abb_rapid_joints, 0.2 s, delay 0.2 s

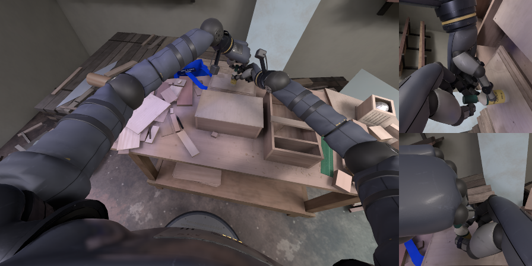R joints 63 26 -66 75 -142 33 -87, 736 -27 898, 27 76 -59, 95 -31 5, 4, tips 16 34 124, 16 62 125, 6 45 62, -10 43 56, -22 42 51. L joints 76 10 -62 58 72 -53 -59, 738 -23 940, 58 2 -82, -6 100 -2, 5, tips 15 -34 124, 15 -62 125, 7 -45 63, -10 -43 56, -22 -42 51. Torso joints 617. Camera 120 14 1317, 56 11 -82, 19 -98 0
T_ROB_R: MoveAbsJ [62.7,25.8,-66.3,75.3,-141.9,33.5,-87.3], vmax, fine, tool0;
T_ROB_R: g_MoveTo 4.3;
T_ROB_R: Set_thumb [16.3,34.1,124.1];
T_ROB_R: Set_index [16.0,61.6,124.8];
T_ROB_R: Set_middle [6.2,45.2,62.5];
T_ROB_R: Set_ring [-10.4,43.2,55.6];
T_ROB_R: Set_little [-22.1,41.6,50.8];
T_ROB_L: MoveAbsJ [75.6,10.0,-61.9,57.7,71.8,-53.0,-58.8], vmax, fine, tool0;
T_ROB_L: g_MoveTo 5.1;
T_ROB_L: Set_thumb [15.2,-33.7,124.3];
T_ROB_L: Set_index [15.5,-62.4,125.4];
T_ROB_L: Set_middle [6.7,-45.1,62.9];
T_ROB_L: Set_ring [-9.9,-43.4,55.7];
T_ROB_L: Set_little [-21.8,-41.9,50.7];
Set_torso [616.9];

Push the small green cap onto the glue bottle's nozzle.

T_ROB_R: MoveAbsJ [62.6,25.7,-66.5,74.9,-141.7,33.4,-87.5], vmax, fine, tool0;
T_ROB_R: g_MoveTo 0.0;
T_ROB_R: Set_thumb [15.9,53.0,117.1];
T_ROB_R: Set_index [18.5,43.9,118.1];
T_ROB_R: Set_middle [6.1,44.8,63.2];
T_ROB_R: Set_ring [-10.6,43.5,55.4];
T_ROB_R: Set_little [-21.6,41.6,50.7];
T_ROB_L: MoveAbsJ [77.3,11.2,-61.2,59.2,72.2,-55.8,-58.1], vmax, fine, tool0;
T_ROB_L: g_MoveTo 16.5;
T_ROB_L: Set_thumb [15.2,-24.3,124.3];
T_ROB_L: Set_index [15.5,-69.4,125.3];
T_ROB_L: Set_middle [6.8,-43.9,69.7];
T_ROB_L: Set_ring [-9.9,-41.7,61.1];
T_ROB_L: Set_little [-21.4,-40.1,55.5];
